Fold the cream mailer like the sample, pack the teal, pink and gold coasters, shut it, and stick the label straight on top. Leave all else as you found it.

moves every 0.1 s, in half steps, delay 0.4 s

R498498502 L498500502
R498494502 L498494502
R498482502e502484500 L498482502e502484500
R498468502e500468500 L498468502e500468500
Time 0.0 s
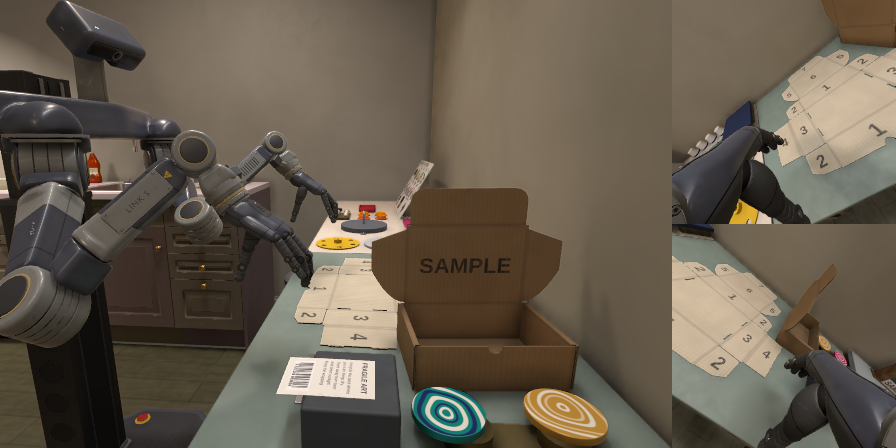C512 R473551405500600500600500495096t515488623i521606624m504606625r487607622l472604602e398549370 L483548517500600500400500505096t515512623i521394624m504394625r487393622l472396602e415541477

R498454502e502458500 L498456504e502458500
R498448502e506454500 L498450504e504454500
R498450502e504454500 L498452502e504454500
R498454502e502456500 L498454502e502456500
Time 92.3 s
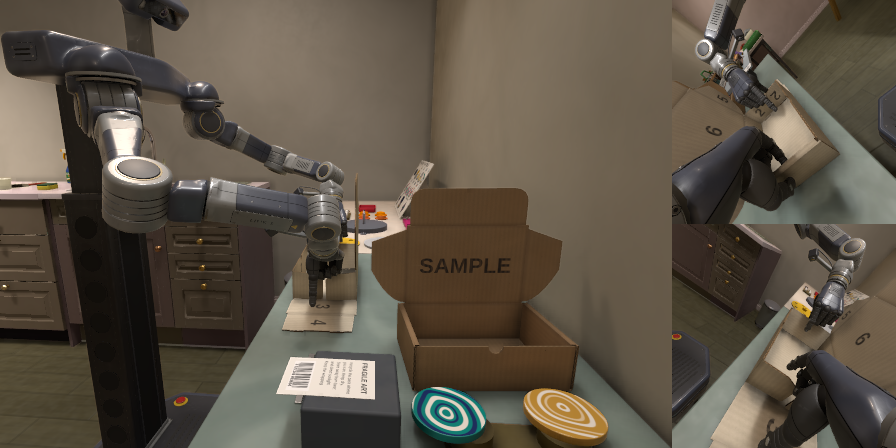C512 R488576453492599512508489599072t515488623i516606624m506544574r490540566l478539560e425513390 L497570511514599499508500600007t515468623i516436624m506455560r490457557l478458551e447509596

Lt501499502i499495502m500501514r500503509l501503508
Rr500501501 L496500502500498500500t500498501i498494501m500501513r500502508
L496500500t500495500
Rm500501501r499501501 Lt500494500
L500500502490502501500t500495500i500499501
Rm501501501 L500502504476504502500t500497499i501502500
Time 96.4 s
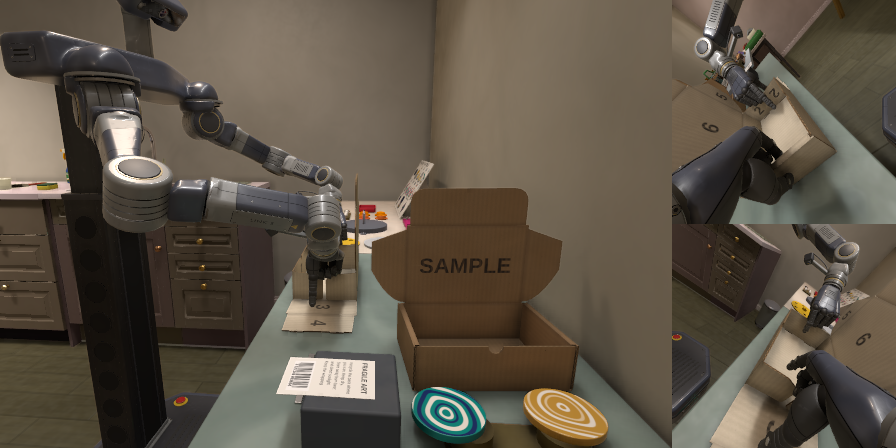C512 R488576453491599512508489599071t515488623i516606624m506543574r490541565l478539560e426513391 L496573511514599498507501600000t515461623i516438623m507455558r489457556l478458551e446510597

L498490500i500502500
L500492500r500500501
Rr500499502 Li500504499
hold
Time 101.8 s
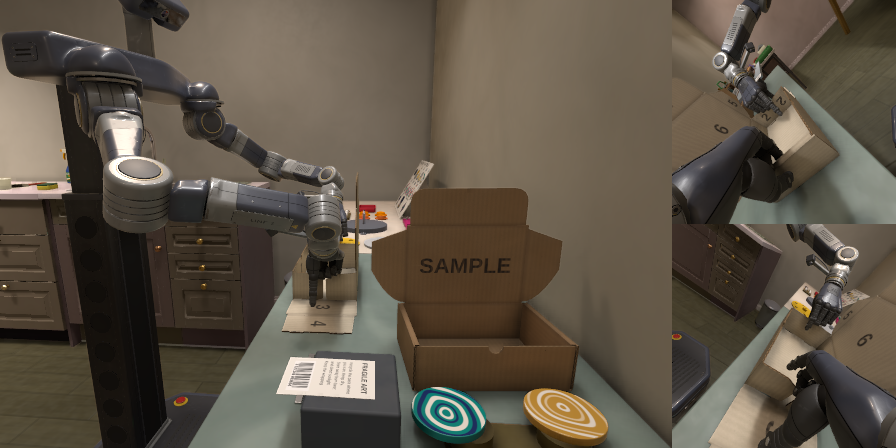C512 R488576453492599512508489599071t515488623i516606624m506543574r491540566l478539560e426513390 L496570511513598484509515598000t515458622i516439623m506456572r490459564l479461558e441516598

L498500496490500501500
Lm500500497r500499497l500499498
Rm499500502
L498500494500502500500m500500497r500499498l500499498
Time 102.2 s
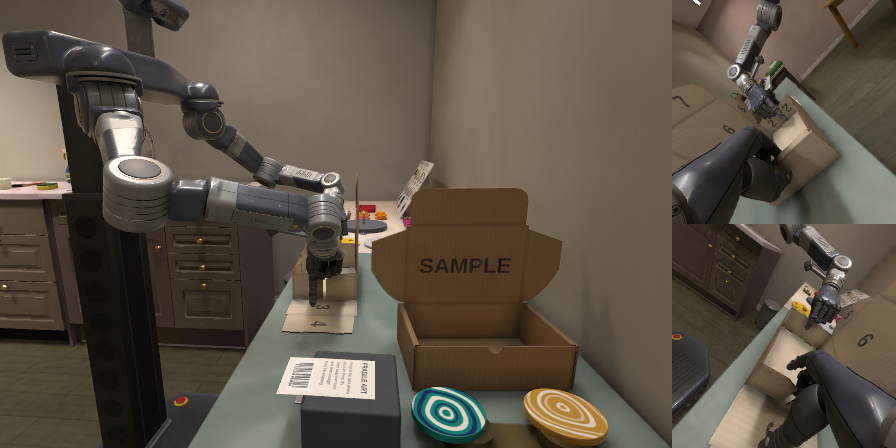C512 R488576453492599512508489599071t515488623i516606624m507543574r490540566l478539560e426513391 L496571512512594469511529595000t515455622i516438624m506456568r490460561l479461555e435522597

hold
hold
L496498494t505469481i506535480m500499499r500499499l500499499
Rm500500501
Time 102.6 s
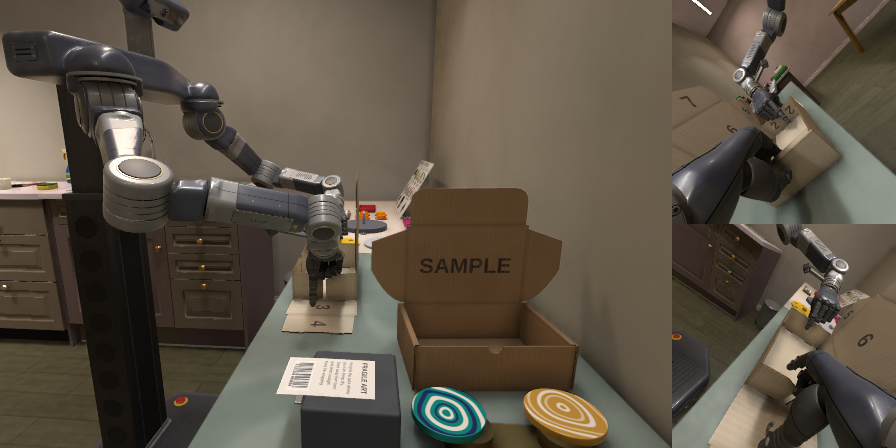C512 R488576453492599512508489599071t515488623i516606624m506543574r490540566l478539560e426513391 L497571512512594467510532594000t515455621i517438624m506456565r490459558l478460553e435523597

Rr501500501
hold
hold
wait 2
L496508494502500500500
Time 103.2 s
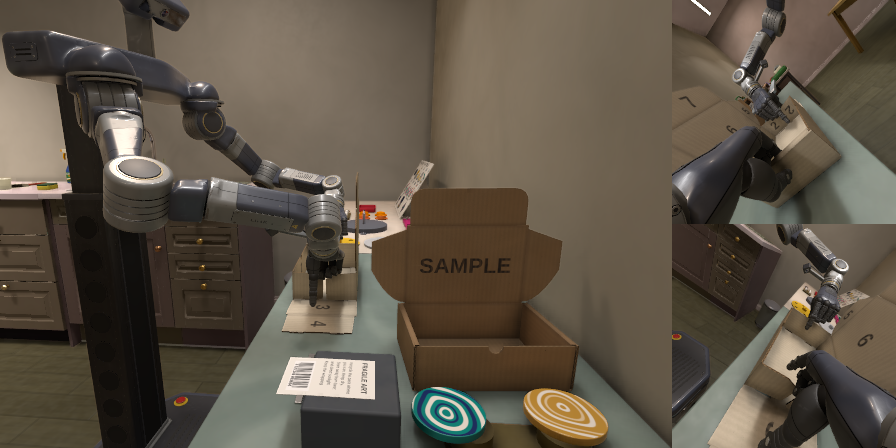C512 R488576453492599512508489599071t515488623i516606624m506543574r490540566l478539560e426513390 L497571512512594467511532594000t515455621i516438624m506455563r490458556l478458551e435523597

Rr500501502 L496520494504500500500t505475487i505529486r499499499
L498532494504500500500t503483492i503522490e509502491
Rr499501502 L498544494506502500500t503488495i503518493
Rr499500502 L499548492510500501500t502489495i502514495
Rm500501501 L499550492514500501500t502492497i502513496
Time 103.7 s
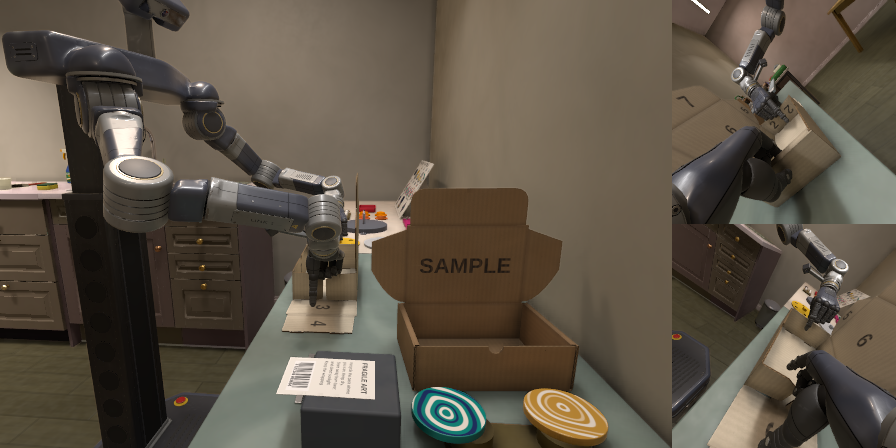C512 R488576453492599512508489599071t515488623i516606624m506543574r491540566l478539560e426513391 L496572512512594468510531594000t515455621i516438624m506455563r490458556l478458551e435523596

L499548490522500502500t502494499i502511497
L499546488530498500500t502495500i502511498
Rr500500501 L499544488534496501500t502495499i502509498
Rm500499502r500499500 L499544488534498503500i501508498
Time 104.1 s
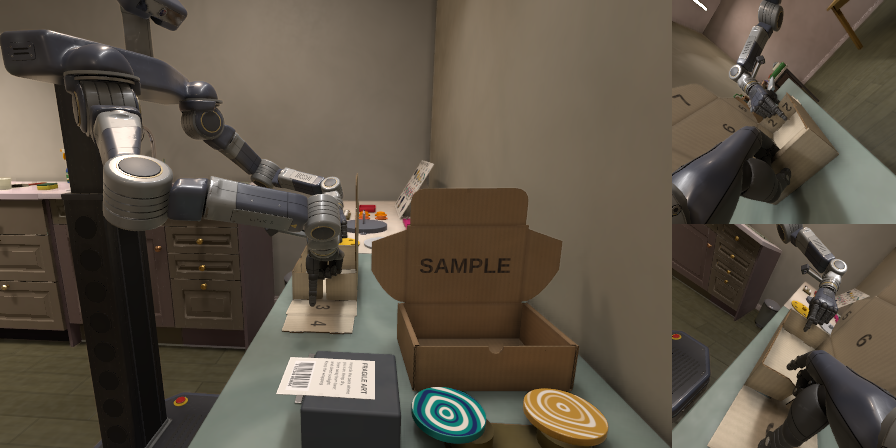C512 R488576453492599512509489599071t515488623i516606624m506543574r490541567l478539560e426513391 L496573512513594470510529595000t514454620i515436624m506455563r489457556l478458551e436523596

L499544490530498502500t502494498i501506498e543470483
L496542494524498502500t501494498i500504499m500500502e533476486
L496524498516500503500t500496499i500500501m500500502
Rr501501500 L496506500t500498499i500497501m500500502
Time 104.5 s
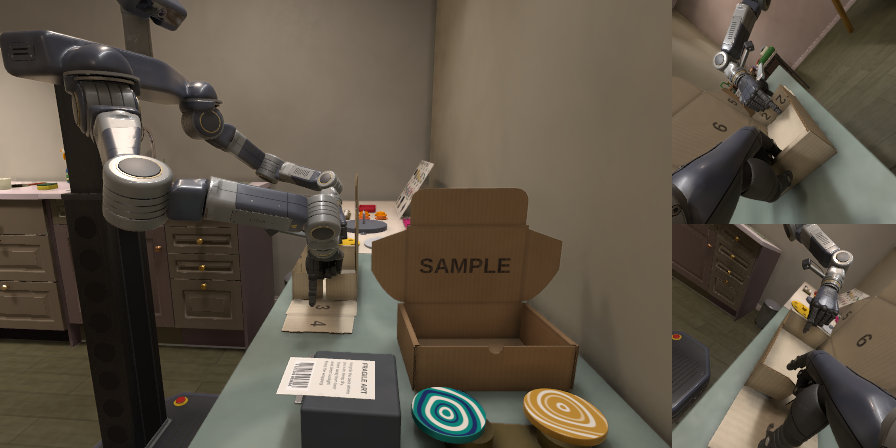C512 R488576453492599512509489599072t515488623i516606624m506544574r490540567l478539560e426513391 L497573511515598486508513599000t515458622i516438624m507455559r489457556l478458551e440517597

L496498500t500500499i500496500
L498490498t500501499i500495500
L498486498t500502500i500496500
Rl501501500 L498488498t500503500i500499500m500500501r500500501
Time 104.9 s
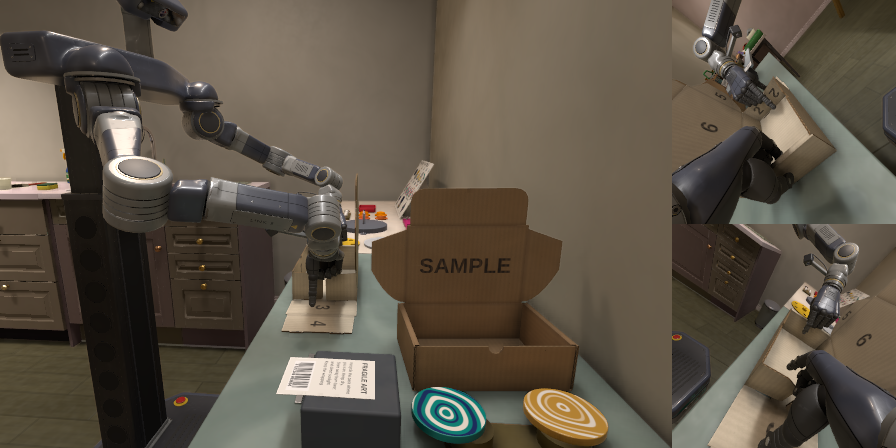C512 R488576453491599512509489599071t515488623i516606624m506543574r490539566l478539560e426513391 L497574510515599498507501600000t515461623i516439624m507455558r489457556l478458551e446510596

L498490500t500503500i500502500
Rr499500502 L498492500i500503500l500500501
Lt500507501i499500501m500501506r500500503l501501504
L500500500t500508501i499498501m500501508r500500504l500501503
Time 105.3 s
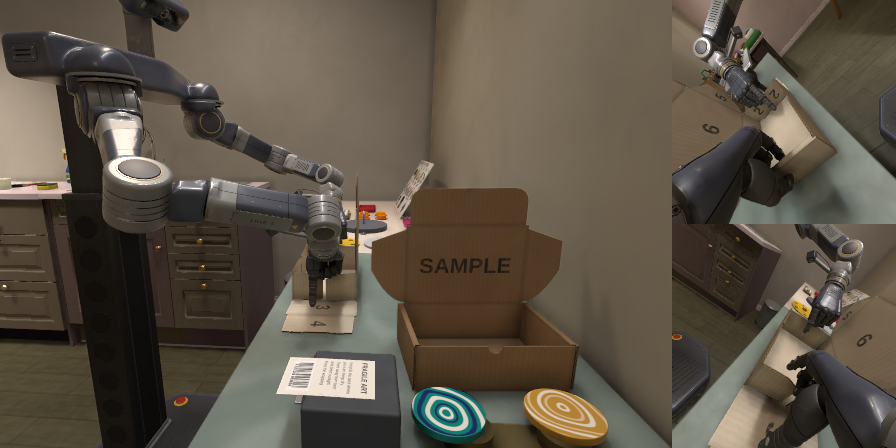C512 R488576453492599512508489599071t515488623i516606624m506543574r491540565l479539560e426513390 L496571510514599499507500600003t514463623i516434624m507455560r489457556l478458551e447509596

Li499497501r500501504l501502505
Lt501504501m500500505r500501503l500500503
Lt501502501r501503504l500500503
Rm499500502 Lr500502504l500500502
